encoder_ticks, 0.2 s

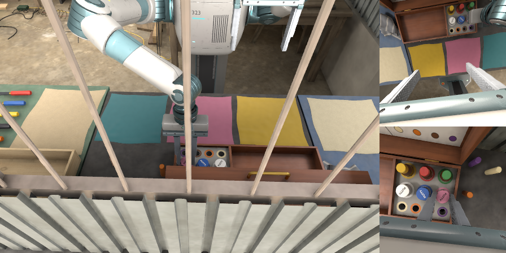R joints 114 19 -118 90 -78 66 -114, 691 -78 70, 21 0 -98, 0 -100 0, 34. L joints 141 26 -106 92 -45 97 -118, 509 119 375, 0 0 -100, 0 -100 0, 128. Torso joints 554. Base. Camera 1144 -45 784, -64 -3 -77, -3 100 -1
3343,2260,702,3077,1160,2797,756,34,3651,2348,837,3100,1534,3151,708,128,554,0,0,2048

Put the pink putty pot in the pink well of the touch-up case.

3337,2259,699,3079,1153,2791,761,32,3651,2348,837,3100,1534,3151,708,128,554,0,0,2048
